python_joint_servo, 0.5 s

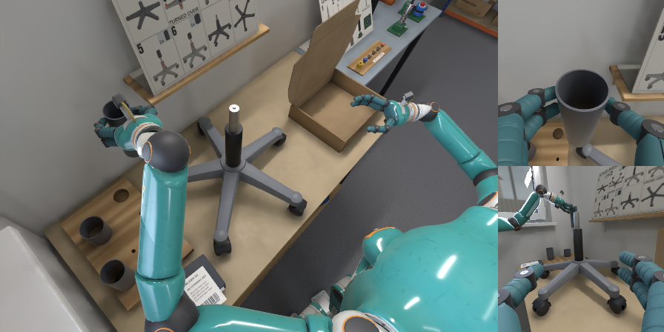R joints 18 57 14 107 141 -54 20, 470 -259 274, 40 91 9, 92 -40 0, 95, tips 0 -57 146, 12 55 147, -12 55 147. L joints 82 69 -20 93 46 -79 126, 687 378 437, 88 12 -46, 14 -99 0, 50, tips 0 35 145, 12 -33 146, -12 -32 146. Torso joints 437. Base. Camera 205 408 943, 39 -33 -86, -57 -82 6
right.servo_j([0.308, 0.988, 0.239, 1.874, 2.465, -0.951, 0.348])
right.gripper.move(0.095)
right.move_thumb(0.000, -0.057, 0.146)
right.move_index(0.012, 0.055, 0.147)
right.move_middle(-0.012, 0.055, 0.147)
left.servo_j([1.425, 1.212, -0.344, 1.621, 0.811, -1.385, 2.197])
left.gripper.move(0.050)
left.move_thumb(0.000, 0.035, 0.145)
left.move_index(0.012, -0.033, 0.146)
left.move_middle(-0.012, -0.032, 0.146)
torso.move(0.437)
base.move(0.000, 0.000, 0.000)

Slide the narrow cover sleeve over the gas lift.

right.servo_j([0.307, 0.986, 0.236, 1.871, 2.464, -0.952, 0.345])
left.servo_j([1.719, 1.072, -0.398, 1.645, 0.845, -1.622, 2.208])
left.gripper.move(0.036)
left.move_thumb(0.000, 0.018, 0.141)
left.move_index(0.012, -0.020, 0.144)
left.move_middle(-0.012, -0.020, 0.143)
torso.move(0.438)
